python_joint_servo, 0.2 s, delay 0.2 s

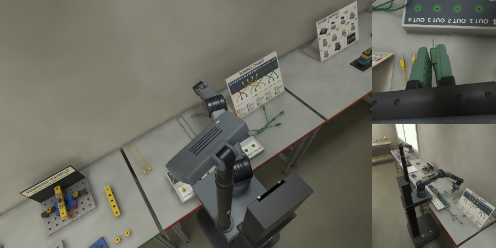R joints 17 57 68 -21 104 -24, 465 -195 156, -79 -12 -61, -18 98 4, 12. Torso joints 581. Base. Camera -250 318 1287, 55 -22 -81, -53 -84 -13
arm.servo_j([0.303, 1.003, 1.179, -0.366, 1.809, -0.423])
arm.gripper.move(0.012)
torso.move(0.581)
base.move(0.000, 0.000, 0.000)

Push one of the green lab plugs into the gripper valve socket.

arm.servo_j([0.393, 0.593, 1.352, -0.270, 1.739, -0.564])
arm.gripper.move(0.000)
